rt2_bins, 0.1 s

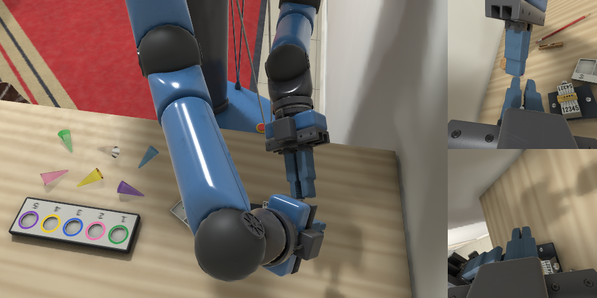R 696 -171 95, -8 70 -71, 54 -57 -62, 2. L 637 -153 102, 87 -36 -34, -50 -60 -63, 9. Camera 840 -395 635, -51 25 -82, 45 89 0

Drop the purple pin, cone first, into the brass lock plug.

0 130 134 130 130 138 118 244 131 131 129 129 119 137 229
